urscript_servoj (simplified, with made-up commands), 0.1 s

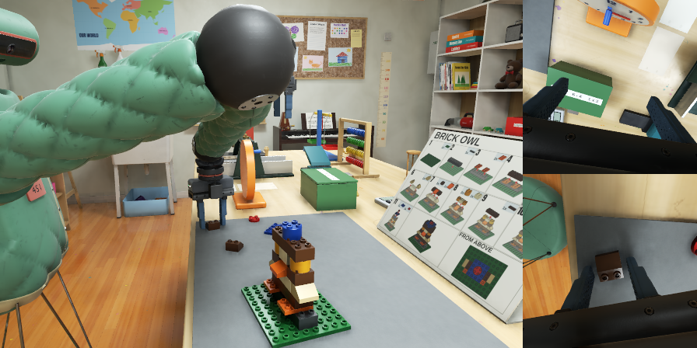R joints 113 28 -112 127 -80 70 -8, 547 7 26, 0 0 -100, 98 20 0, 46. L joints 117 43 -99 89 -71 100 -134, 823 253 294, 0 0 -100, 0 100 0, 110. Torso joints 455. Camera 446 -894 358, 25 94 -22, 97 -26 -1
right: servoj([1.9715, 0.4919, -1.9477, 2.2229, -1.3973, 1.2187, -0.1360])
right: rq_move(148)
left: servoj([2.0447, 0.7446, -1.7266, 1.5528, -1.2337, 1.7400, -2.3315])
left: rq_move(0)
set_torso([0.455])

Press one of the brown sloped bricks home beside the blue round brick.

right: servoj([1.9716, 0.4929, -1.9476, 2.2218, -1.3956, 1.2202, -0.1385])
right: rq_move(241)
